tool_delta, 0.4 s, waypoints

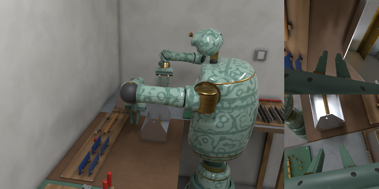R 145 595 1668, -9 88 -47, -98 1 20, 38. L -35 688 1332, -7 99 -10, 98 5 -19, 21. Base. Camera 786, 0 37 93, 100 -1 0

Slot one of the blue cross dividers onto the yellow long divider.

R500500500 L393388537505489499500 B500500500
